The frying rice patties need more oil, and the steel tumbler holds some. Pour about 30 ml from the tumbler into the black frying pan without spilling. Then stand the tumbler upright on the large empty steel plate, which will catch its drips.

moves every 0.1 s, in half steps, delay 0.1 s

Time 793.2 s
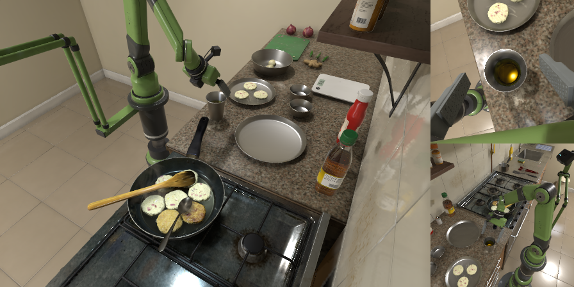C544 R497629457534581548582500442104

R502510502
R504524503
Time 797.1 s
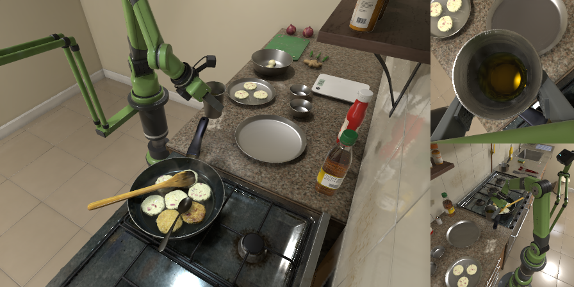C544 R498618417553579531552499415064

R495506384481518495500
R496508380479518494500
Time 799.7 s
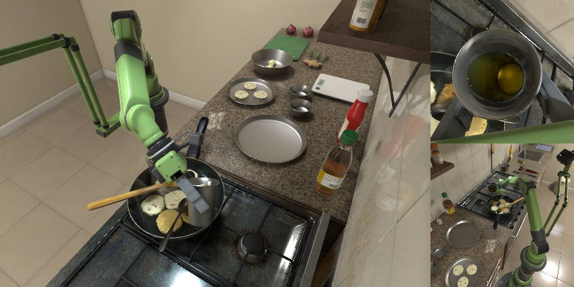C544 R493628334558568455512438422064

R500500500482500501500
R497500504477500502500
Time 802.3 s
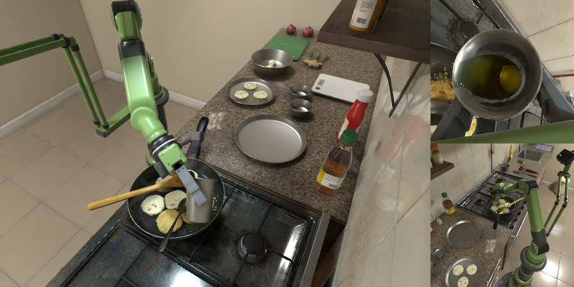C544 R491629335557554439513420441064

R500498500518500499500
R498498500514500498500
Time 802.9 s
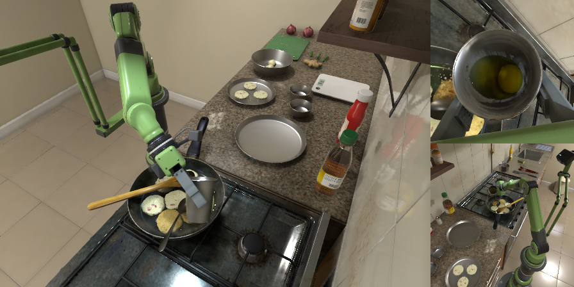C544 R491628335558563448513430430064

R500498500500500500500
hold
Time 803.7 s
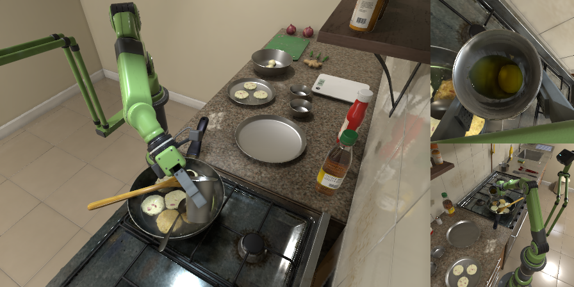C544 R491628335557563448512430430064

hold
hold
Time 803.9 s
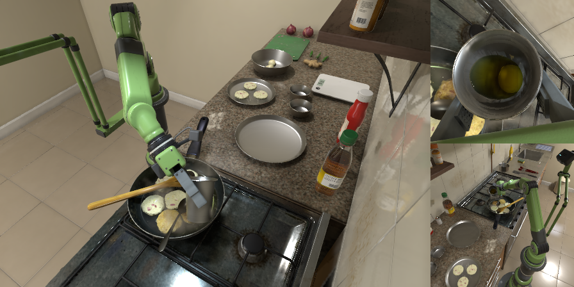C544 R491628335557563448512430430064

hold
hold
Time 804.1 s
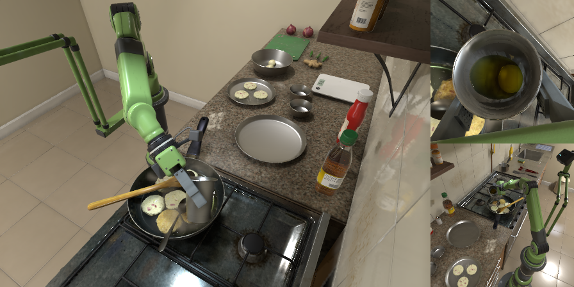C544 R491628335557563448512430430064

hold
hold
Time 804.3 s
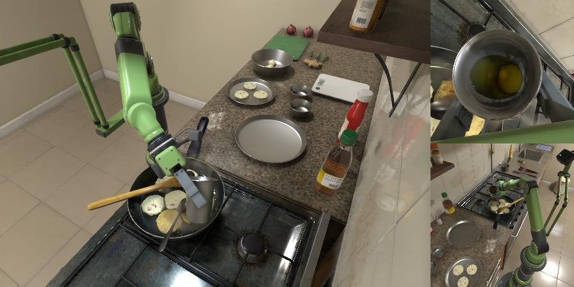C544 R491628335557563448512430430064

hold
hold
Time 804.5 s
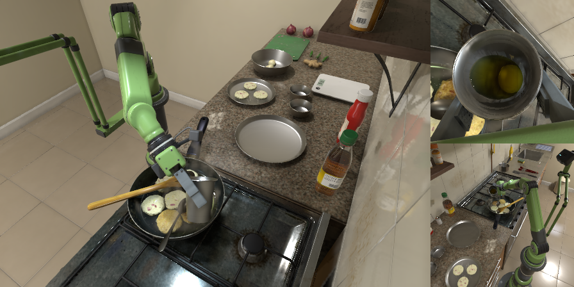C544 R491628335557563448512430430064

hold
hold
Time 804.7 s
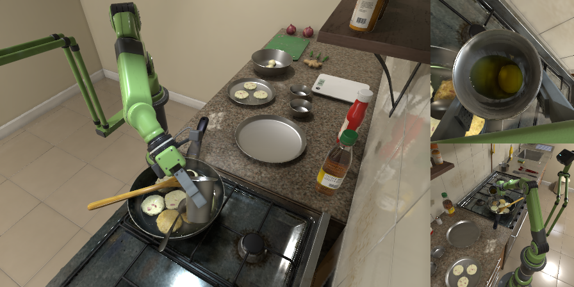C544 R491628335557563448512430430064

hold
hold
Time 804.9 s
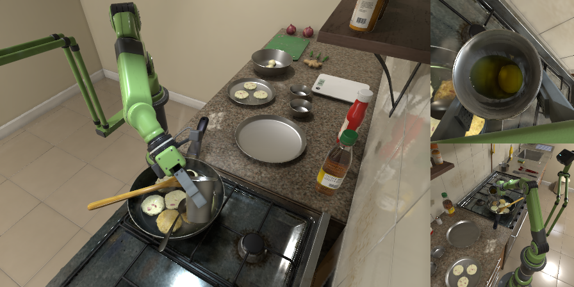C544 R491628335557563448512430430064

hold
hold
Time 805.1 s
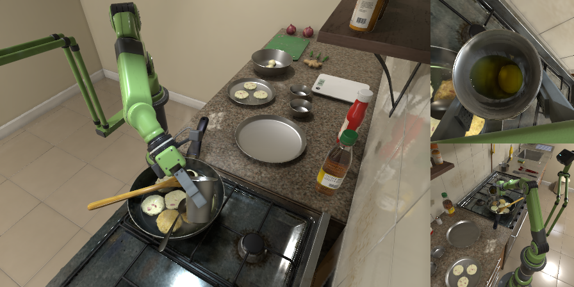C544 R491628335557563448512430430064

hold
hold
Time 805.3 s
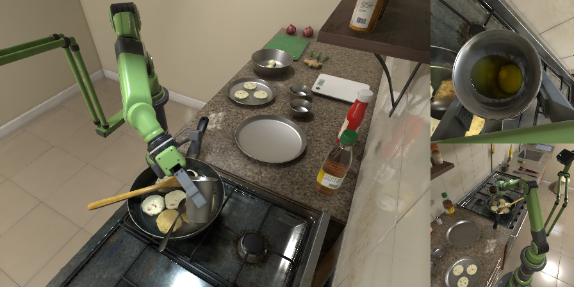C544 R491628335557563448512430430064

R502496502506500499500
R503492507512500498500
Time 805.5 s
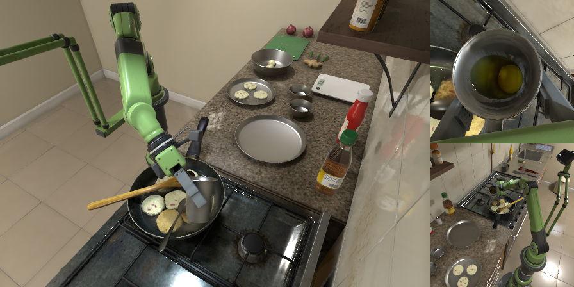C544 R491628335557563448512430430064

R507486517523500498500
R511482528531500497500
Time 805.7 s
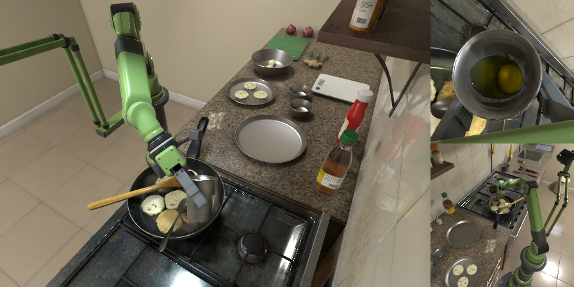C544 R492627336558565450512433427064

R519478542537500498500
R526480553539500498500
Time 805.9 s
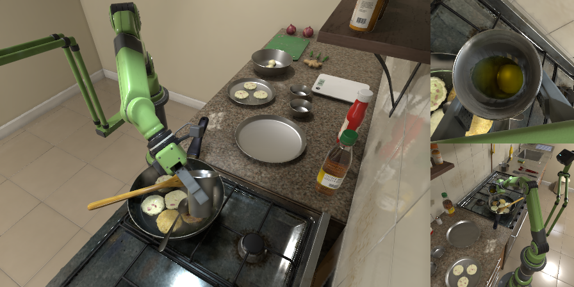C544 R493626339558569458512441420064

R537482567539502496500
R546484579539502496500
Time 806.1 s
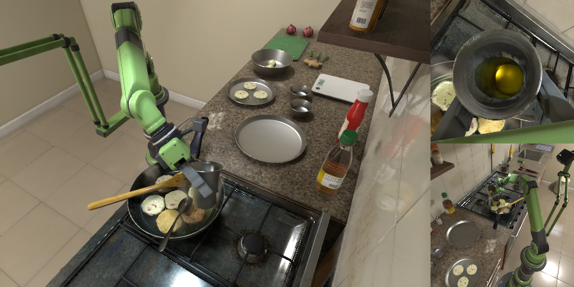C544 R495624344559574467511453413064

R554486590537502496500
R557488595535504496500
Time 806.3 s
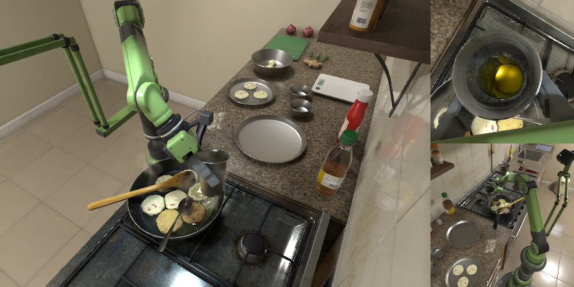C544 R500622352559577477510465407064

R561492597531504497500
R563494598527504496500
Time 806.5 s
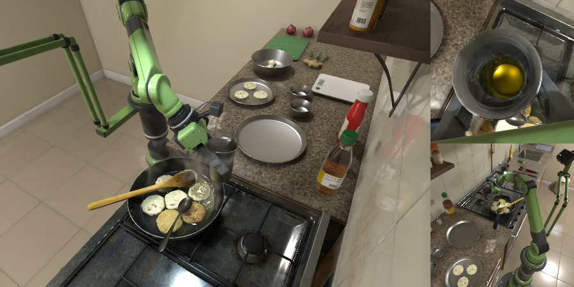C544 R505621362560579486508477403064

R563500596523506498500
R561504595521506497500
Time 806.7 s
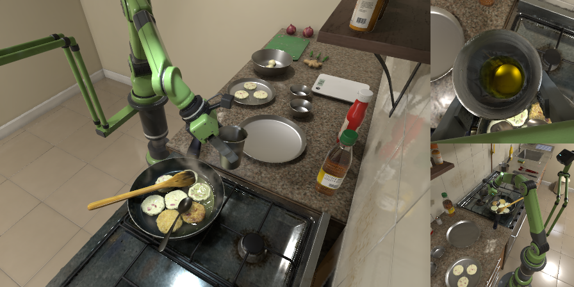C544 R512620372560579493506486401064

R561508594517506497500
R560512589513506496500
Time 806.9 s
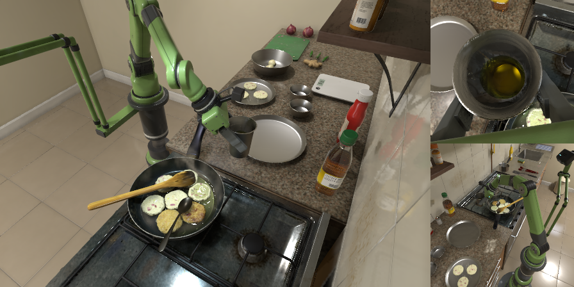C544 R518621381561579497504494400064

R562516588509506497500
R561520585504508499500
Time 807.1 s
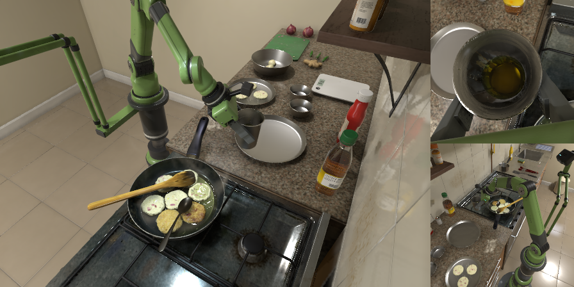C544 R524622391562579500501498400064

R561528583502508500500
R557534581500508500500
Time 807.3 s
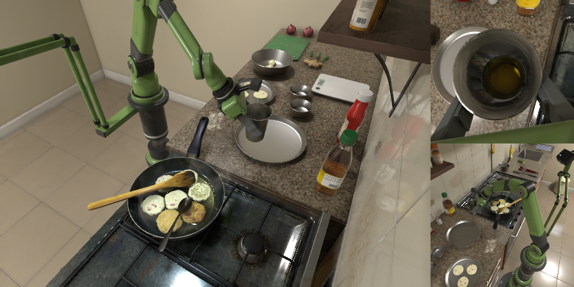C544 R531624400562578499499500400064

R556544578500508500500
R552552574500508500500
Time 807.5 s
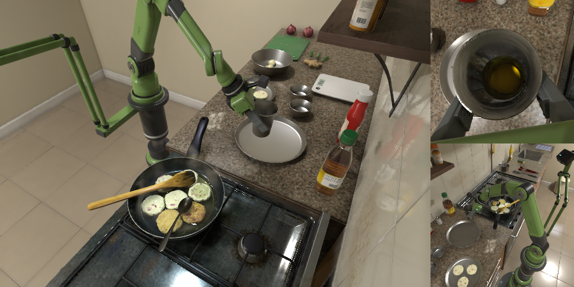C544 R537628408562579497496500400064

R546562565500506500500
R538568553500504500500
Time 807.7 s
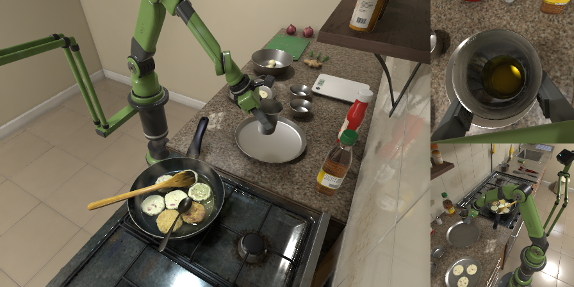C544 R542633415562579495493500400064

R525564535
R515554521500502498500
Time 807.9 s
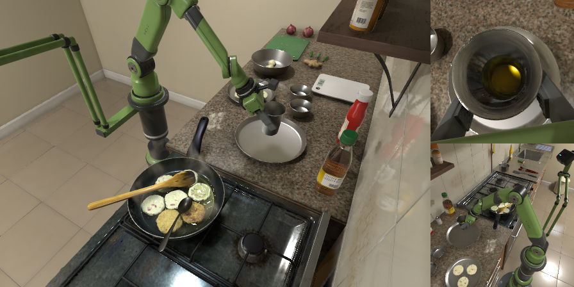C544 R547640421561579494491500400064

R507542509
R501534504500500500500
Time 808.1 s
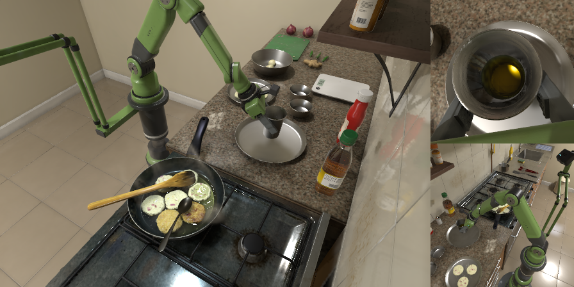C544 R548646424562578494490500400064

R500524502
R500516500
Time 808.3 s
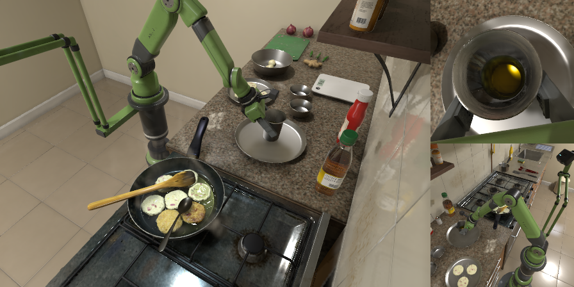C544 R549650424562578494490500400064

hold
R500502500
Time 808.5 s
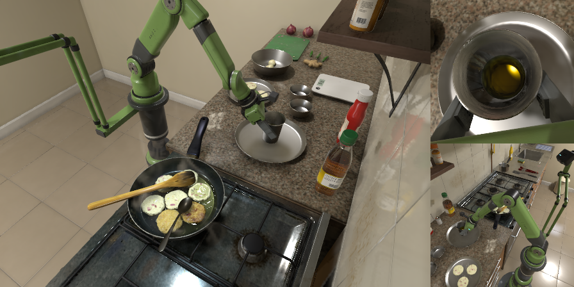C544 R549652424562578494490500400064

hold
hold
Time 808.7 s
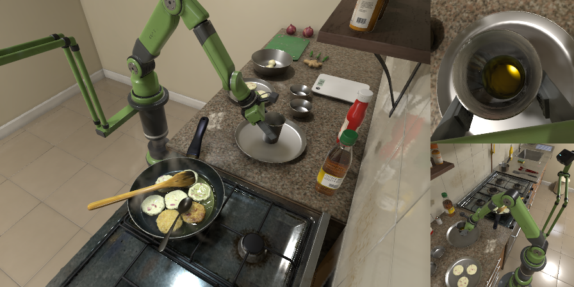C544 R549652424562578494490500400064

R500500500502500500540
hold
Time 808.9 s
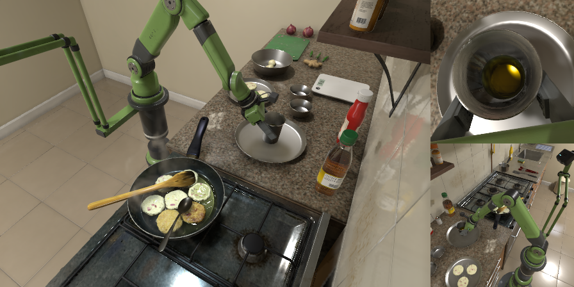C544 R549652424562578494490500400064

hold
hold
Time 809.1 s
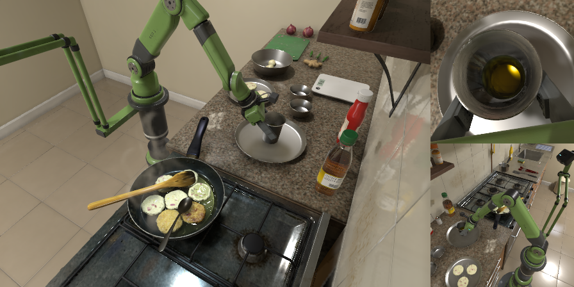C544 R549652424562579495490501400066

hold
hold
